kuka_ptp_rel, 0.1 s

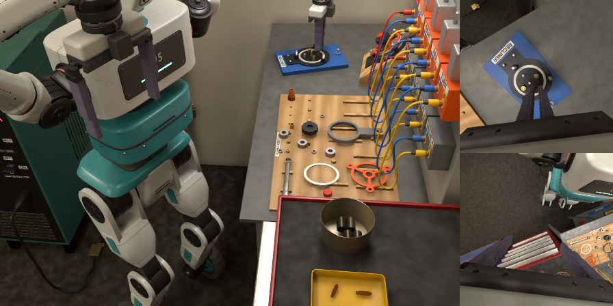R joints 159 42 -115 94 -39 111 -130, 330 -230 450, 0 0 -100, 0 100 0, 128. L joints 67 112 -90 71 106 -73 -31, 152 751 62, 0 0 -100, -22 98 0, 12. Torso joints 388. Base. Camera 944 -629 954, -51 55 -66, 77 63 -7

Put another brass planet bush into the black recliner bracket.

L: PTP_REL {A1 0.02, A2 -0.13, A3 -0.24, A4 -0.04, A5 0.06, A6 0.23, A7 0.02}
L: GRIP(0.0)
